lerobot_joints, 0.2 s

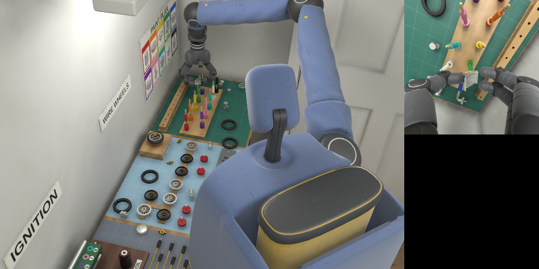R joints 118 27 -127 82 -70 27 73, 900 -245 106, 0 -1 -100, 36 93 -1, 30, tips 0 -27 159, 15 25 161, -15 26 161. Torso joints 560. Base. Camera -551 519 1249, 66 -36 -66, -47 -88 1
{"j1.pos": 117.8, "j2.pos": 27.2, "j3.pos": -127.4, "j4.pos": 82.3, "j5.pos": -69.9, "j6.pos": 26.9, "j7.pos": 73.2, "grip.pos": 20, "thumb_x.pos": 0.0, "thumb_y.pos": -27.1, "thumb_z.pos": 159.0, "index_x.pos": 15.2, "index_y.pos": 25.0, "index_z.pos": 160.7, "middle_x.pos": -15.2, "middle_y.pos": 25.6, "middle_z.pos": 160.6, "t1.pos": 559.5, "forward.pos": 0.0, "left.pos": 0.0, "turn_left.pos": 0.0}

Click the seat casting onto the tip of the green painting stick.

{"j1.pos": 117.8, "j2.pos": 27.2, "j3.pos": -127.4, "j4.pos": 82.3, "j5.pos": -69.9, "j6.pos": 26.9, "j7.pos": 73.2, "grip.pos": 4, "thumb_x.pos": 0.0, "thumb_y.pos": -19.7, "thumb_z.pos": 158.8, "index_x.pos": 15.2, "index_y.pos": 19.0, "index_z.pos": 159.7, "middle_x.pos": -15.2, "middle_y.pos": 19.6, "middle_z.pos": 159.6, "t1.pos": 559.5, "forward.pos": 0.0, "left.pos": 0.1, "turn_left.pos": 0.0}
